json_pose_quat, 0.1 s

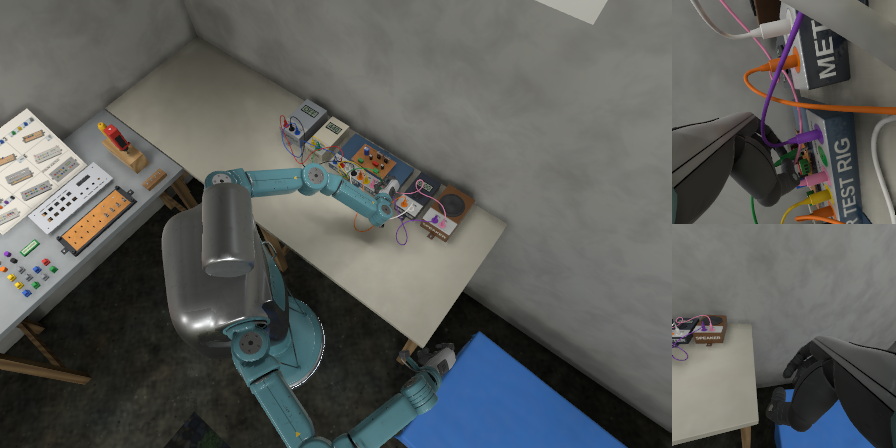R 519 -350 262, 0 50 -87, 100 1 0, 9, tips 18 30 107, 18 64 108, 6 44 74. L 608 329 81, -16 86 -49, -95 -27 -15, 0, tips 20 -36 106, 19 -56 108, 7 -45 62. Base. Camera 237 -497 1527, 9 43 -90, 96 -28 -3
{"right": {"position": [0.519, -0.350, 0.262], "rotation": [0.183, -0.679, -0.688, -0.181], "gripper": 0.009, "thumb": [0.018, 0.030, 0.107], "index": [0.018, 0.064, 0.108], "middle": [0.006, 0.044, 0.074]}, "left": {"position": [0.608, 0.329, 0.081], "rotation": [0.354, -0.709, 0.491, 0.361], "gripper": 0.000, "thumb": [0.020, -0.036, 0.106], "index": [0.019, -0.056, 0.108], "middle": [0.007, -0.045, 0.062]}, "base": [0.000, 0.000, 0.000]}

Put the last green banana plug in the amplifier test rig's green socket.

{"right": {"thumb": [0.017, 0.029, 0.106], "index": [0.018, 0.065, 0.107], "middle": [0.006, 0.044, 0.073]}, "left": {"position": [0.609, 0.329, 0.078], "rotation": [0.354, -0.708, 0.494, 0.359], "thumb": [0.019, -0.044, 0.102], "index": [0.020, -0.048, 0.103]}}
